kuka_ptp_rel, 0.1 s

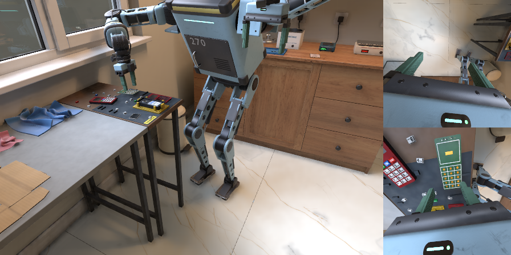R joints 109 63 -97 124 -99 75 -44, 405 -262 814, -1 10 -100, -96 -27 -2, 62. L joints 32 117 13 117 122 -92 30, 365 415 1093, 0 0 -100, 0 -100 0, 110. Torso joints 386. Base. Camera 1106 766 1288, -64 -56 -52, -65 76 -3

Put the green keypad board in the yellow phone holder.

R: PTP_REL {A1 -0.81, A2 1.64, A3 -0.10, A4 -0.15, A5 -0.11, A6 -0.92, A7 -0.77}
